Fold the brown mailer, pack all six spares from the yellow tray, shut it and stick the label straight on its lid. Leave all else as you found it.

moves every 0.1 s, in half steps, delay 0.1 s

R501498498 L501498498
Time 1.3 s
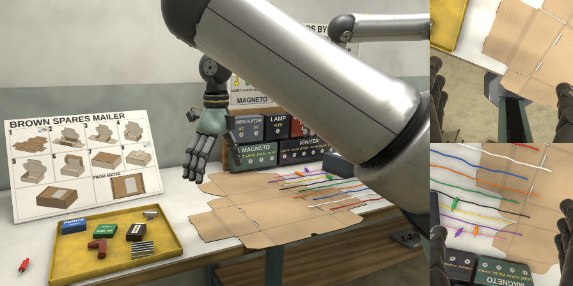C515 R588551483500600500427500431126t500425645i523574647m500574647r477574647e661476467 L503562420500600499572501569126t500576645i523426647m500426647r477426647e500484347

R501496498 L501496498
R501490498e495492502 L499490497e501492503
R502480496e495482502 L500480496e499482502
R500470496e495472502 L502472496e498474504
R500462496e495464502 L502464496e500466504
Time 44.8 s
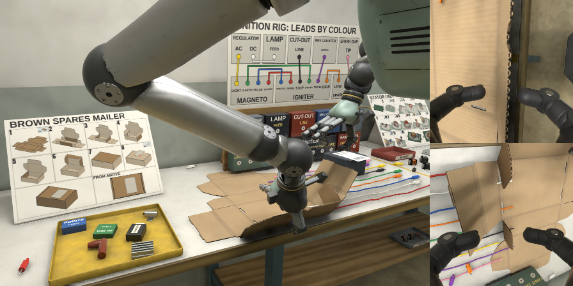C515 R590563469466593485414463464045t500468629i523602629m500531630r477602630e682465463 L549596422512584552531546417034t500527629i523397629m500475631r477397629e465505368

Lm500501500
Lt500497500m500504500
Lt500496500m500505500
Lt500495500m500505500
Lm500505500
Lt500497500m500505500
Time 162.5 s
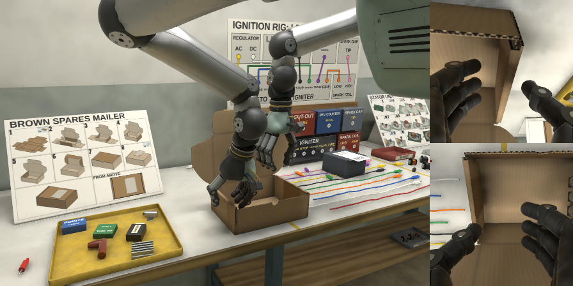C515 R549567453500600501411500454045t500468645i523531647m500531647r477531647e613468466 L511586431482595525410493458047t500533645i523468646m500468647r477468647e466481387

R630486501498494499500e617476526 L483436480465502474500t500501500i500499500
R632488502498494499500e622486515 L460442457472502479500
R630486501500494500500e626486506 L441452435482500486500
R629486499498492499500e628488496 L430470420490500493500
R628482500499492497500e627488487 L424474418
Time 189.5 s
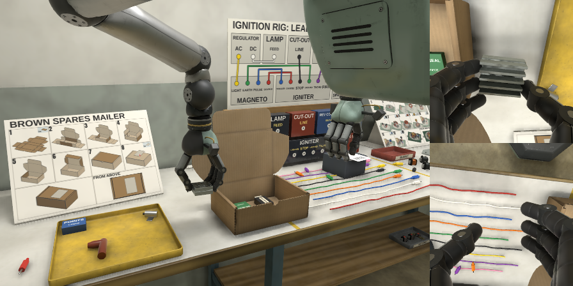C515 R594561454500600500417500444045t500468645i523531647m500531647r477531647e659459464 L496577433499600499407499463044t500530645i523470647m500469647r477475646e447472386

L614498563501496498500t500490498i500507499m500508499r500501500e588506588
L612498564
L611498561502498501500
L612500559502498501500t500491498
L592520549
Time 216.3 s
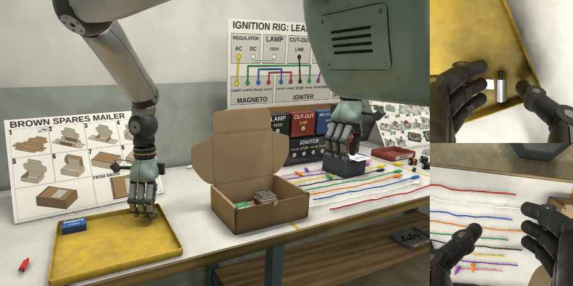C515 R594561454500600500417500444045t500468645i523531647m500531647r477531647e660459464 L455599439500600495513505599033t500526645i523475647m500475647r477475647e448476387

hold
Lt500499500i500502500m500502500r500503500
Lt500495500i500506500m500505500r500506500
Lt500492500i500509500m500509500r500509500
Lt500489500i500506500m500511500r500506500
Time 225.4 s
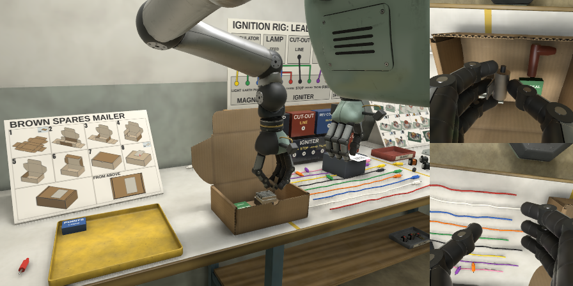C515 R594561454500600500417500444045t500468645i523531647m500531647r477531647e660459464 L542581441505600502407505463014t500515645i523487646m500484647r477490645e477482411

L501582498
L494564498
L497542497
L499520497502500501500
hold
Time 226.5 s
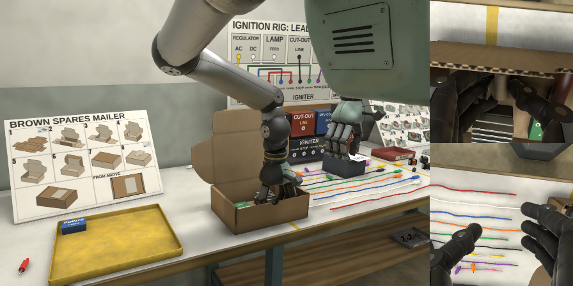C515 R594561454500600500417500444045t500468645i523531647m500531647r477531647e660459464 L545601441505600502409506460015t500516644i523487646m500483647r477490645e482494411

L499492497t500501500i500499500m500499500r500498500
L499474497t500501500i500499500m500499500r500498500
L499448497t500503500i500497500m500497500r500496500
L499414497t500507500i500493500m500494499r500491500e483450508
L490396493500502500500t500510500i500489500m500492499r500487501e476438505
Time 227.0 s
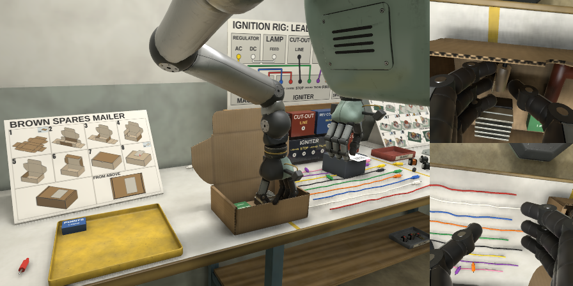C515 R594561454500600500417500444045t500468645i523531647m500531647r477531647e660459464 L545595441506600503409506460019t500517645i523485646m500481647r477488645e481491411

L448418484499512502500t500512500i500487500m500490499r500485501e449440487
L403452473498520504500t500513500i500487500m500489500r500486501
L375478465498526504500t500513500i500487500m500488500r500487500
L367490464498528504500t500511500i500490500m500490500r500489500
L369496465498528504500m500494500
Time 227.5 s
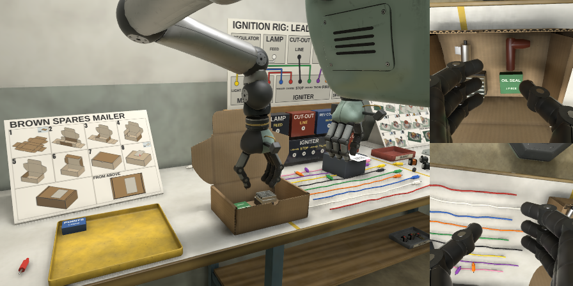C515 R594561454500600500417500444045t500468645i523531647m500531647r477531647e659459464 L527577437504600502404504472047t500532645i523469646m500468646r477469646e464477404

L374496465498528504500e429474428
L374496465499528506500e435474424
L370496468499530506500e439474419
L371500470498534504500e449478421
L370502474498542504500
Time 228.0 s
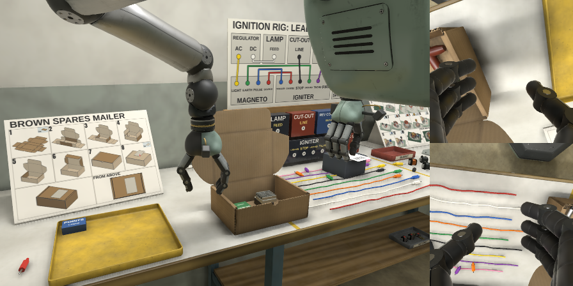C515 R594561454500600500417500444045t500468645i523531647m500531647r477531647e660459464 L492577427501600500400501499059t500539645i523463646m500462646r477462646e444471382

L370502478501550503500
L369504480501556503500
L368506482499560502500e480488450
L367508484499562502500e485486463
L368506488501562503500e490488472
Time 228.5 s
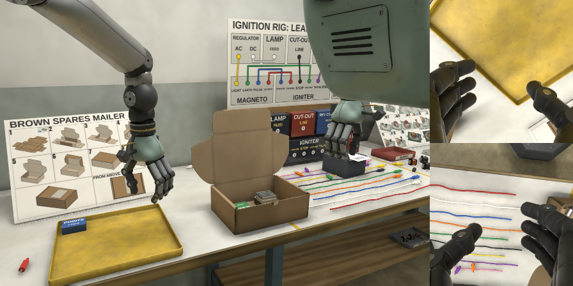C515 R594561454500600500417500444045t500468645i523531647m500531647r477531647e660459464 L456578421500600500410500545059t500539645i523463646m500462646r477462646e435467363

Re497502501 L370508487501562503500e492504477
L373506486501562503500e498512484
L381506483499558502500
L407502488500546500500
L438502493502532501500e501512507
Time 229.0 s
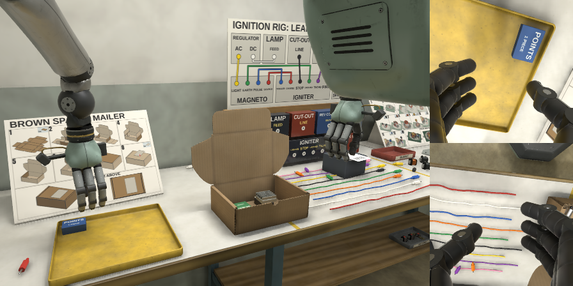C515 R594561454500600500417500444045t500468645i523531647m500531647r477531647e660459464 L421581418500600500448500585059t500539645i523463646m500462646r477462646e434467357

L471500496501516503500e500514504
Le500510504
hold
hold
hold
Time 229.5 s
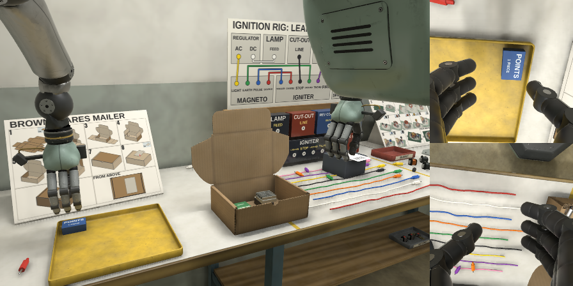C515 R594561454500600500417500444045t500468645i523531647m500531647r477531647e660459464 L413581417500600501461499592059t500539645i523463646m500462646r477462646e434469357

hold
hold
L504498500
hold
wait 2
L501510503
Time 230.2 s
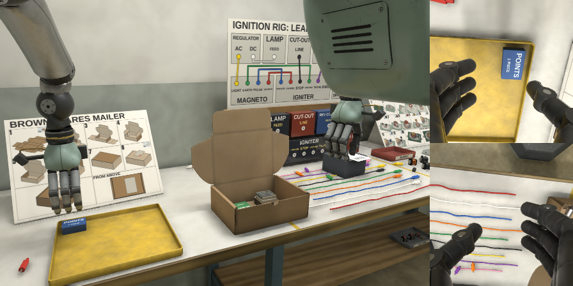C515 R594561454500600500417500444045t500468645i523531647m500531647r477531647e660459464 L413581417500600501461499592059t500539645i523463646m500462646r477462646e434469357

L499526506
L500544511
L501554513
L503552508
L503542499
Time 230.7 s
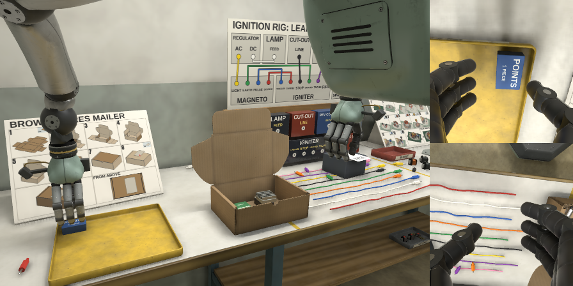C515 R594561454500600500417500444045t500468645i523531647m500531647r477531647e660459464 L413592420500600500461500592059t500539645i523463646m500462646r477462646e436474362

L507524483
L512508472
L508502482
L503506497
L501516503
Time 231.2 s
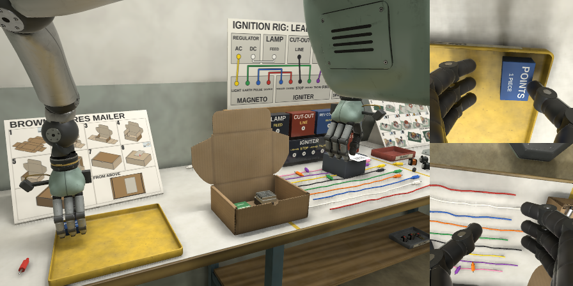C515 R594561454500600500417500444045t500468645i523531647m500531647r477531647e660459464 L414597417500600501461499592060t500540645i523463646m500462646r477462646e435477361

L501522503
L502522496
Lt500502501
L505516489t500499501
Lt500499501
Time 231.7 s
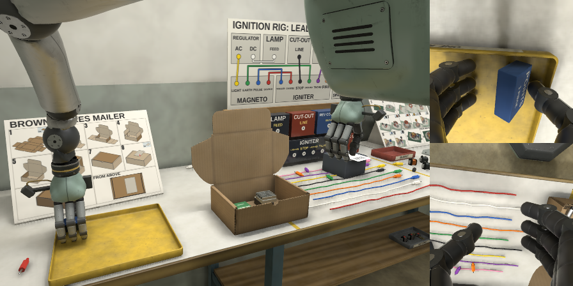C515 R594561454500600500417500444045t500468645i523531647m500531647r477531647e660459464 L414601417500600501461499592061t500541645i523463646m500462646r477462646e436480363

Li500501500m500501500r500501500
Lt500495500i500505500m500505500r500505500
Lt500492500i500508501m500508501r500508501
Lt500489500i500511501m500511501r500511501
Lt500488500i500511500m500512500r500512500
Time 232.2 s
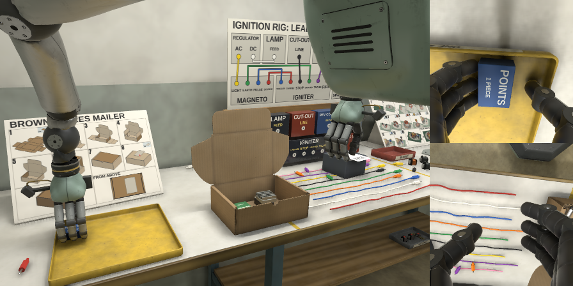C515 R594561454500600500417500444045t500468645i523531647m500531647r477531647e660459464 L414601417500600501461499592051t500536645i523468647m500467647r477467647e437480363

Lt500496499i500502499m500502499r500502499
Lt500488497i500506499m500506499r500506499
Lt500480493i500511497m500510497r500510497
Lt500475491i500514497m500514497r500514497
Lt500478492
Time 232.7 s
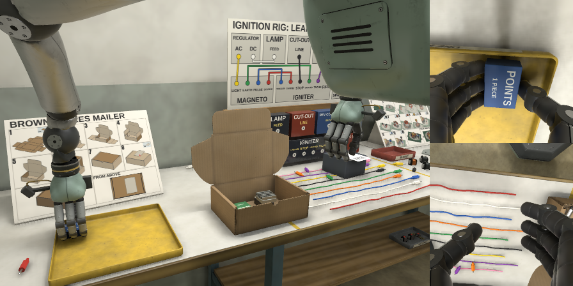C515 R594561454500600500417500444045t500468645i523531647m500531647r477531647e660459464 L414601417500600501461499592033t500526644i523475646m500475646r477475646e437480363

Lt500479493
Lt500481493m500511497r500511497
Lt500482494i500511497m500510497
L503496499t500483494i500510497r500510497
L503478499t500483495m500509498
L505454498500498500500t500484495r500509498
L526432500500486500500
L557424505500470500500
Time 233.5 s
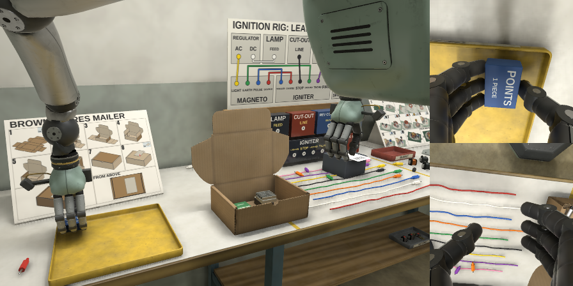C515 R594561454500600500417500444045t500468645i523531647m500531647r477531647e660459464 L415594417500600501459499591033t500526644i523476646m500476646r477475646e436477361

L591442507500454500500t500484495i500509498e493472486
L616466509500440500500m500508498
L628478512499432497500
L630480513499432497500
L630480513501434498500
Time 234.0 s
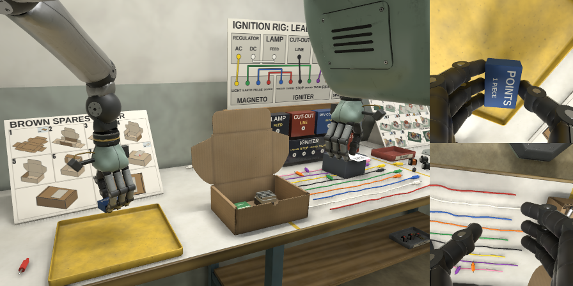C515 R594561454500600500417500444045t500468645i523531647m500531647r477531647e660459464 L442582420499600501420499560033t500526644i523476646m500475646r477475646e434472357

L632480512501436498500e515510546
L633482516499438497500e521510562
L631484520499440497500t500485496e530510576
L628486532498446499500
L625488543500452500500
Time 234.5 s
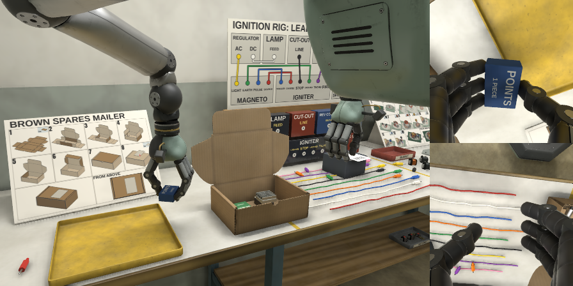C515 R594561454500600500417500444045t500468645i523531647m500531647r477531647e660459464 L477578425499600500400499507033t500526644i523476646m500475646r477475646e438474369

L621494553501458498500e566504605
L616496559501462498500e575494604
L615496565501466498500e588496604
L611500566501468498500t500486496i500508498r500508498e593498593
L590524554500474500500m500507498e586514572
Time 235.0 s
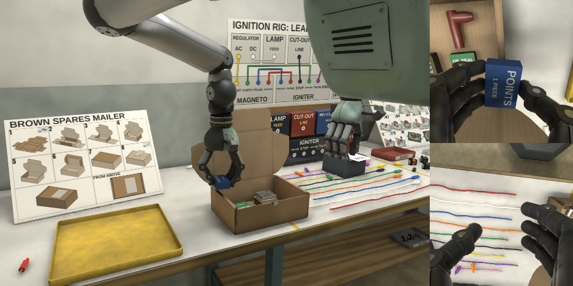C515 R594561454500600500417500444045t500468645i523531647m500531647r477531647e660459464 L509577442499600500404499471033t500526645i523476646m500476646r477476646e456475397

L564550539500480500500e571534548
L532572516e546544524
L507576503e523554503
L497562497503500499500e509552493
L495542496
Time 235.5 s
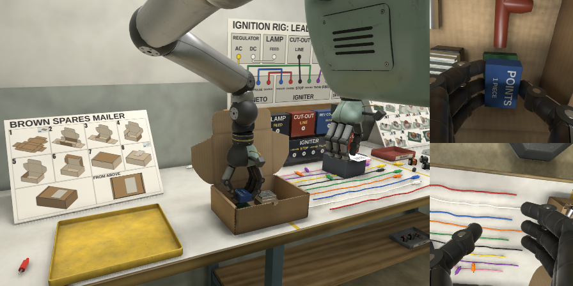C515 R594561454500600500417500444045t500468645i523531647m500531647r477531647e660459464 L521593449499600499408499460033t500526645i523476646m500475646r477475646e472484408

L497522497
hold
hold
hold
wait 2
Lt500492498i500504499m500504499r500504499
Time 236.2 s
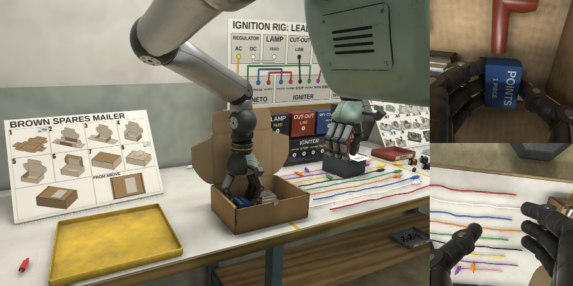C515 R594561454500600500417500444045t500468645i523531647m500531647r477531647e660459464 L521597449500600500408499460033t500526645i523476646m500476646r477475646e473489407

L501496498t500499500i500501500m500501500r500501500
Lt500501500i500499500m500499500r500499500
L499492497
L499474497t500500499i500499500m500499500r500499500
L499450497t500501500i500499500m500499500r500499500
L496418494t500504500i500496500m500496500r500496500
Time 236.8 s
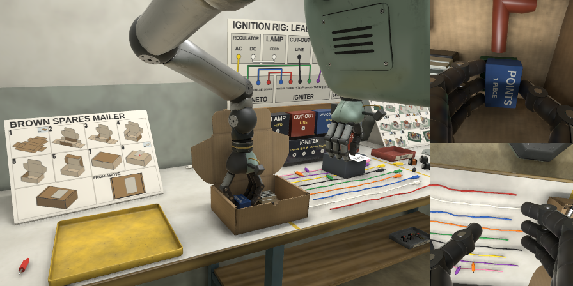C515 R594561454500600500417500444045t500468645i523531647m500531647r477531647e660459464 L521595449499600500408499460037t500528645i523474647m500474647r477474647e472487407

L489394484t500506500i500495500m500495500r500495500e470436494
L466402457t500504500i500495500e452416479
L442422427498502499500e432424455
Re497500501 L430438411498514499500e425430437
L430452411500530500500e435438433
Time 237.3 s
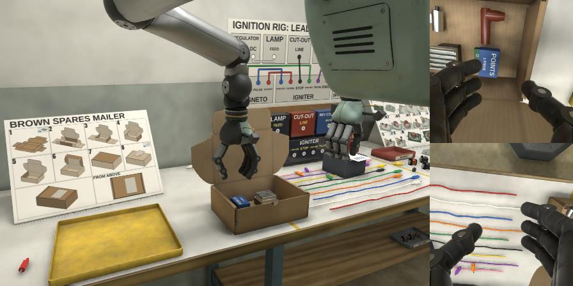C515 R594561454500600500417500444045t500468645i523531647m500531647r477531647e660459464 L514572441499600500408499461046t500533645i523469647m500469647r477469647e460470401

L440468422499546502500
L455484439497558501500
L461492450497566501500
L464492456498568499500
L467494455498568499500
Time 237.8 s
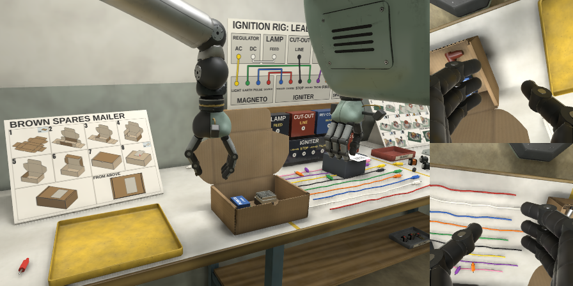C515 R594561454500600500417500444045t500468645i523531647m500531647r477531647e660459464 L499564422499600500400499504046t500533645i523468647m500469647r477469647e446460384

L467496455500564500500e479484458
L471494461500556500500e479494458
L480494472500544500500e484506467
L489498484499524502500e493508486
hold
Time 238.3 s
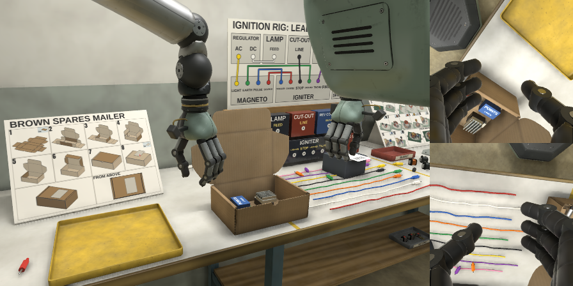C515 R594561454500600500417500444045t500468645i523531647m500531647r477531647e660459464 L491563412500600500417500556046t500533645i523468647m500469647r477469647e439458372

L501498498
L501498498500500500500
hold
hold
L501498498
hold
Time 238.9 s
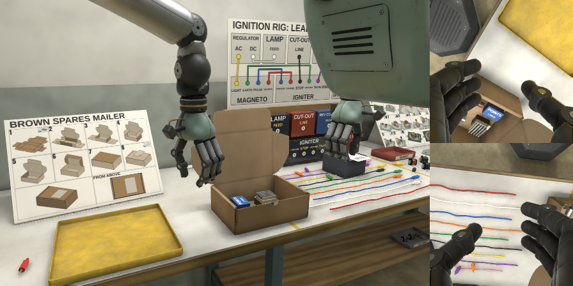C515 R594561454500600500417500444045t500468645i523531647m500531647r477531647e660459464 L491563411500600500419500559046t500533645i523468647m500469647r477469647e439459372

R495494502500492500500t500504500i500496500m500496500r500496500 L501494503500504500500t500497500i500504500m500504500r500504500
R486486507500476500500t500505500i500495500m500495500r500494500 L500484511500514500500t500495500i500505500m500505500r500505500
R475476513500460500500t500505500i500495500m500495500 L499472523500526500500i500505500m500505500r500505500
R465470520500446500500t500502500i500499500m500499500r500499500 L496460535500536500500t500495500i500505500m500505500r500505500
R459466524500436500500t500506498i500497499m500497499r500497499e460470511 L495452546500544500500t500498500i500502500m500501500r500501500
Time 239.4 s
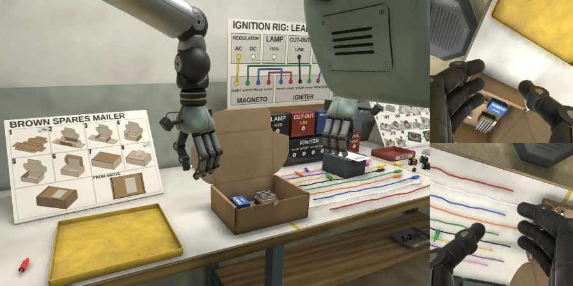C515 R590557456500600500431500427037t500472645i523526647m500526647r477526647e657457465 L491558415500600500428500569038t500529645i523473647m500473647r477473647e440457373

R459464524502434501500t500502500i500499500m500499500 L498448556501546498500t500492498i500505499m500504499r500505499
R458464526499436502500t500503499 L497452566500542496500t500498500i500501500m500501500r500501500
R455466528498436504500t500506499i500497500m500497500r500496500 L500460576500532491500t500496499i500503499m500503499r500503499
R446468540498436506500t500500501i500499500m500499500r500500501 L501470588498520488500t500501501i500499500m500500501r500499500e529486543
R433472554494436508500m500499500 L501482592497508486500e531496548
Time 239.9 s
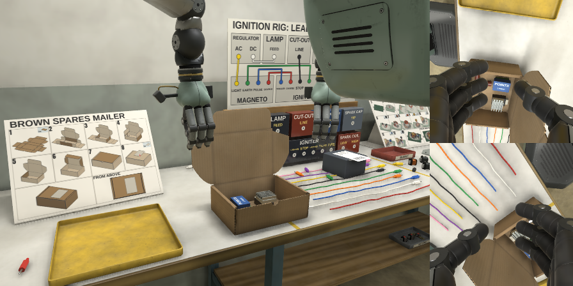C515 R578548464499600499486499401030t500477644i523524646m500524646r477523646e648450467 L490547434505600499457503590030t500524644i523477646m500477646r477477646e444449378

R423480567491438511500t500497501r500501500 L500496585498502484500i500499501e530506546
R418486578487442514500e431492509 L502514571499500487500
R427504568488452512500 L501528548500500491500
R454534541493470510500 L502542516
R479554513498484506500 L503544497
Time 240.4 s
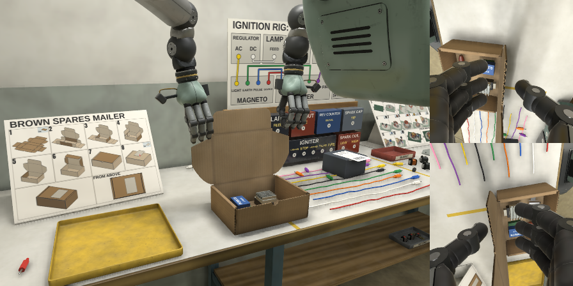C515 R557546482492599487536490407032t500475645i523524646m500524646r477524647e631448469 L490550453517599496460511591032t500526645i523476647m500476647r477476646e452451390

R496552498 L506536492
R502536494 L503522493
R504518495 L502510494
L501502498
hold
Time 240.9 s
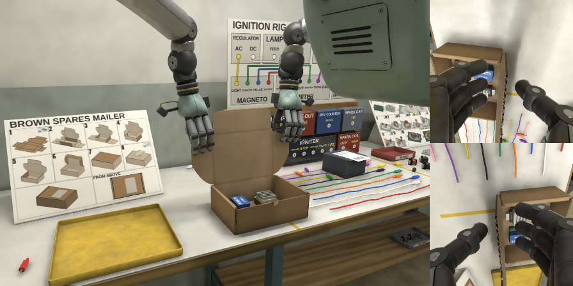C515 R556556483491599486541491409032t500474645i523524646m500524646r477524647e627454470 L490557452516599496460510591032t500526645i523476647m500476647r477476646e451456391

hold
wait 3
L500498496
hold
hold
hold
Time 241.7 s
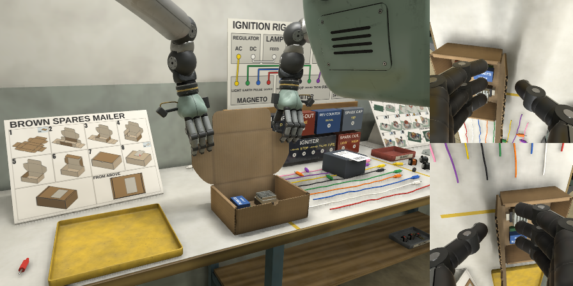C515 R556556483491599486540491409032t500474645i523524646m500524646r477524647e627454470 L490557452516599497460510591032t500526645i523476647m500476647r477476646e451456391

Rt500504500i500497500m500497500r500497500 Lt500497500i500504500m500505500r500502501
Rt500506500i500496500m500495500r500495500 Lt500495500i500506500m500506500r500504501
Ri500496500 L501498498t500495500m500506499
Rt500506500i500496500m500495500r500495500 Lt500495500i500506500m500506500r500506500
Rt500506500i500496500m500496500r500495500 Lt500495500i500506500m500506500r500506500
Rt500506500i500496500m500496500r500495500 Lt500495500i500506500m500505500r500506500
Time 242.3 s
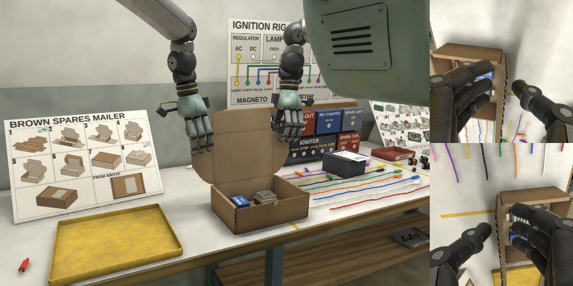C515 R556556483491599486540491409022t500480645i523520646m500519646r477519647e627454470 L490557452516599497460510591021t500521645i523481647m500482647r477480647e451456391

Rt500506500i500496500m500495500r500495500 Lt500495500i500506500m500506500r500506500
Rt500506500i500496500r500495500 Lt500495500i500506500m500506500r500506500
Rt500506500i500496500m500495500r500495500 Lt500495500i500506500m500506500r500506500
Rt500506500i500496500m500495500r500495500 Lt500495500i500506499m500506499r500506499
Rt500506500i500496500m500495500r500495500 Lt500495500i500506499m500505499r500506499
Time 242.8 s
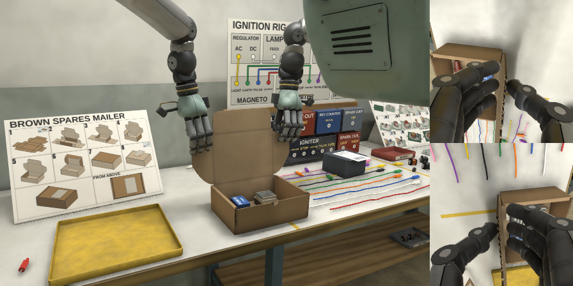C515 R556556483491599486540491409008t500488645i523514646m500513646r477512647e627454470 L490557452516599497460510591006t500514645i523490647m500491647r477488647e451456391

Rt500505500i500496500m500495500r500495500 Lt500495500m500504500r500506500
Rt500500499i500495500m500495500r500495500 Lt500499500i500501500m500501500r500501500
Ri500495500m500500499r500500499 Lt500494497i500502498m500503498r500502498
Rt500503499i500500499m500499500r500498499 Lt500489494i500505497m500506497r500504497
Rt500510496i500499499m500498499r500496498 Lt500485492i500507496m500508496r500506496
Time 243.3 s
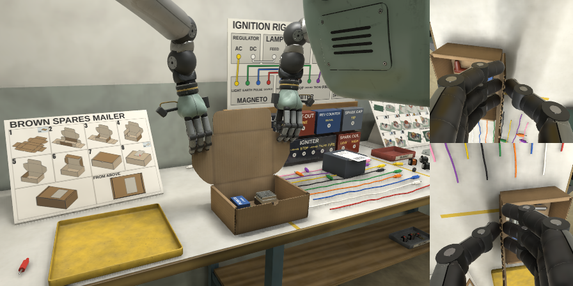C515 R556556483491599486540491409001t500490646i523509647m500508647r477507647e627454470 L490557452516599497460510591000t500512645i523494647m500494647r477493647e451456391

Rt500515494i500497498m500494498r500493498 Lt500487493i500507497r500506497
Rt500517492i500494498m500491497r500491497 Lt500487494
R502498494500508500500i500493497m500491496r500491496 L504496495500492500500r500506498
R502496490501522498500 L506496492499478502500
R503496484502536496500 L508496486501464503500
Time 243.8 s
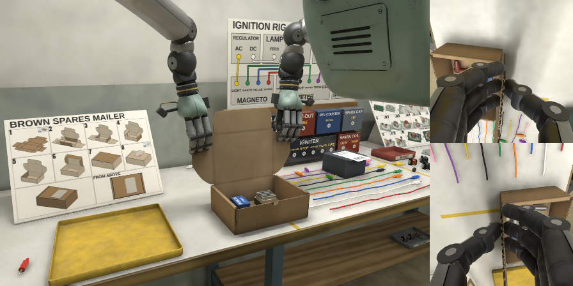C515 R556556482491599486539490408000t500493645i523509646m500508647r477507647e628455470 L490557451516599497458510590000t500510644i523495646m500494646r477494646e451456391

R504496480502544496500 L512496483500456504500
R502496479502548496500 L514496482498452504500
R501496478503550497500e504506500 L515494485498450504500
R499496478502550496500e500502500 L518496488498450504500i500505499m500508497r500508497
R496496479502550496500 L520496489498450504500
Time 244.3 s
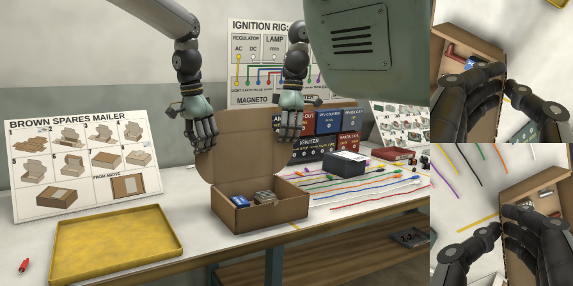C515 R557556478490599492499491400000t500493645i523508646m500508647r477508647e632457471 L493557448513599502426508566000t500510644i523496645m500494646r477493646e448459387

R494496480502548496500 L520496489498452504500
R492496479502550494500 L519496491498450504500e507502509
R490496478502550494500 L520496494498450504500e510500513
R489496480502550496500 L522496494498450504500e513504516
R488496482502550496500 L523496497498450504500e514506519
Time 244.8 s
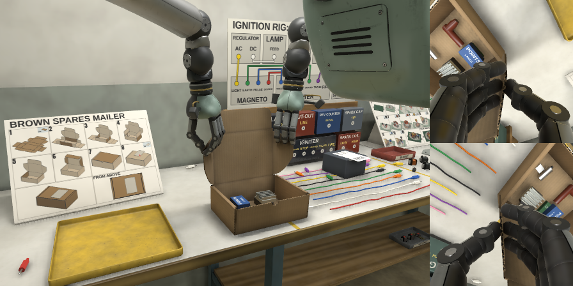C515 R556556474492600498454494411000t500493645i523509646m500508646r477508647e631458471 L497557446507600505404506526000t500510645i523496646m500495646r477493646e449460388

R487496484502550494500e469498502 L522498499498450504500e518500523
R486498483502548494500e461484498 L522498501498450504500e526486531
R485498485502548496500e461484498 L522498501498450504500e528480530
R482496486502550496500e460486498 L521496502498452504500e529476528
R483496488502550496500e456484496 L520498504498452504500e533484530
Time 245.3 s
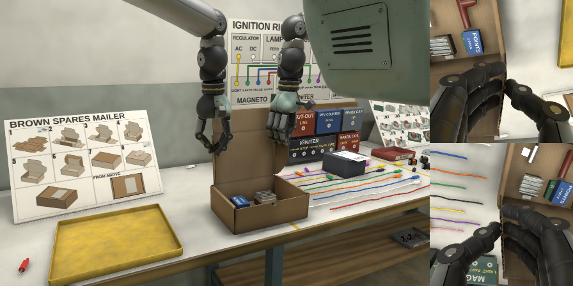C515 R552556470496600502419498441000t500493645i523509646m500508646r477507647e624457471 L502556446501600505402502479000t500510645i523496646m500495646r477494646e454458394

R484496491502546496500e460488496 L517498505498454504500e528490525
R485496494502540496500e465492496 L515498505498458504500e528488525
R489498495502528496500e471494496 L510498502499472502500e522486518
L506498501499488502500
L503498497
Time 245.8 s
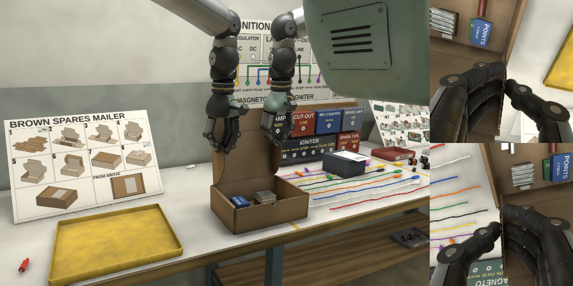C515 R548555468501600504403502476000t500493645i523509646m500508646r477507647e615453470 L506556448496600503417498444000t500510645i523496646m500495646r477494646e460453400

R502496496502500501500
hold
hold
Rt500508497i500497499m500495498r500495498 L501498498t500493497i500502499m500504499r500503499
Rt500499500i500499500m500499500r500499500 Lt500499500i500501500m500501500r500501500
Ri500501500m500501500r500501500 Lt500501500i500499500m500499500r500499500
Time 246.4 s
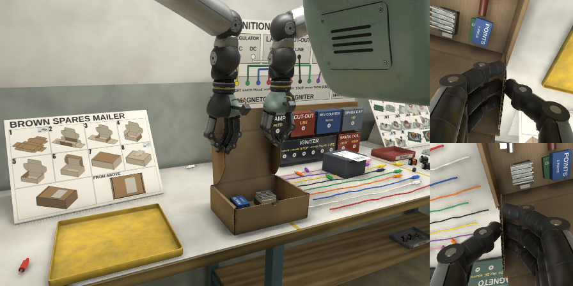C515 R548555468501600505403502477000t500492645i523509646m500508647r477507647e615453470 L506556448496600502418498443000t500511645i523496646m500494647r477494646e461453401

hold
Rt500500499i500502500m500502500r500501500 Lt500500499i500498500m500499500r500499500
Rt500500499i500502500m500502500r500502500 Lt500500499i500498500m500498500r500498500
Rt500496499i500505500m500505500r500505500 Lt500504499i500494500m500494500r500495500
Rt500491499i500509501m500508500r500508500 Lt500508499i500489500m500489500r500491500
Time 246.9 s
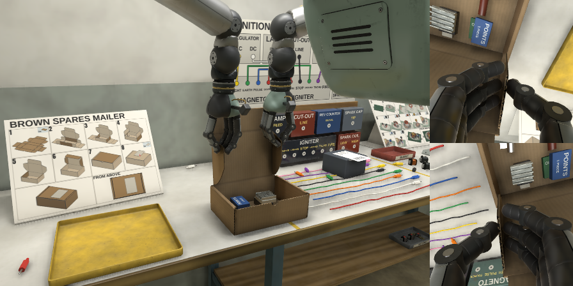C515 R548555468501600505403502477003t500489646i523510646m500510647r477509647e615453470 L506556448496600502418498443003t500514645i523494647m500493647r477492647e461453401

Rt500487498i500512501m500511500r500510500 Lt500513499i500486500m500487500r500488500
Rt500484498i500513501m500512500r500512500 Lt500516499i500485500m500487500r500487500
Rt500486498i500510500m500509500 Lt500515499m500490500r500490500
Rt500489498i500505500r500506500 Lt500511499
Ri500501500
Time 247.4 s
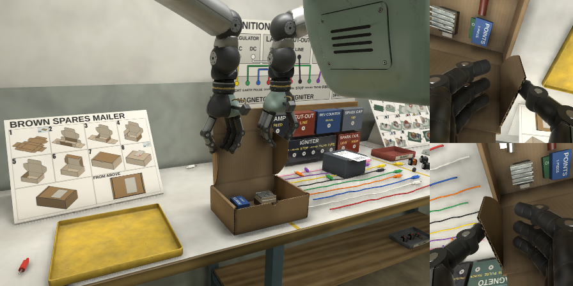C515 R548555468501600505403502477033t500472644i523525647m500523647r477522647e615453470 L506556448496600502418498443035t500530644i523478646m500478647r477478646e461453401

Rt500495500m500499500r500499500
Rt500506500i500496499m500496499r500496499 Lt500499500
Rt500513499i500494498m500493498r500493498 Lt500497500
Rt500518498i500492498m500492498r500492498 Lt500495500
Rt500515497 Lt500494501
